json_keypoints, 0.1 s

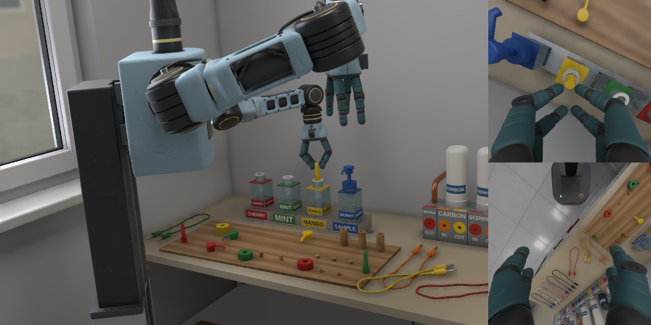R 412 -16 1256, 0 0 -100, 0 100 0, 112, tips 19 -66 131, 19 66 131, -19 66 131, -19 -66 131. L 458 581 999, 4 -4 -100, -96 27 -5, 15, tips 18 15 130, 19 -16 131, -19 -10 130, -19 10 130. Base. Camera 112 -1283 1482, 6 97 -24, 99 -8 -8
{"right": {"points": [412.1, -16.0, 1376.3, 411.7, -82.2, 1256.5, 411.8, 49.5, 1256.1], "thumb": [18.6, -65.8, 131.2], "index": [18.6, 65.7, 131.2], "middle": [-18.6, 65.7, 131.2], "ring": [-18.6, -65.7, 131.2]}, "left": {"points": [452.7, 585.9, 1118.5, 441.2, 585.3, 997.8, 474.5, 575.9, 999.7], "thumb": [18.4, 14.7, 130.3], "index": [18.6, -16.2, 131.2], "middle": [-18.6, -10.2, 130.1], "ring": [-18.6, 9.8, 130.1]}, "base": [0.0, 0.0, 0.000]}

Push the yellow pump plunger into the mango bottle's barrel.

{"right": {"points": [411.5, -17.1, 1376.6, 411.1, -83.3, 1256.8, 411.1, 48.4, 1256.4]}, "left": {"points": [452.0, 584.9, 1119.4, 436.5, 585.8, 998.5, 478.2, 574.1, 1000.8], "thumb": [18.3, 19.3, 131.2], "index": [18.6, -20.2, 131.2], "middle": [-18.6, -19.2, 131.1], "ring": [-18.6, 19.9, 131.2]}, "base": [-0.1, 0.1, 0.000]}
